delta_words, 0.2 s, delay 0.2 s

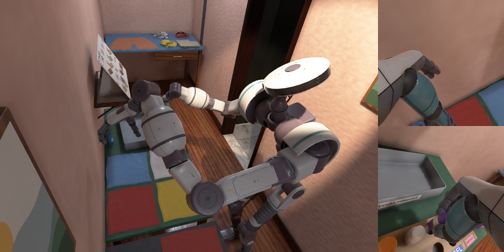R -148 1002 1414, 0 100 0, -86 0 50, 24, tips 21 34 153, 30 78 155, 6 79 154. L -247 664 744, 0 100 1, 96 0 28, 119, tips 22 14 152, 30 -130 154, 6 -130 154. Base. Camera 1110, 4 62 78, 100 -7 0

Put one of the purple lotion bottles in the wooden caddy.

R right 2 down 19 near 1 close 15t502514497i500490497m500496499 L right 0
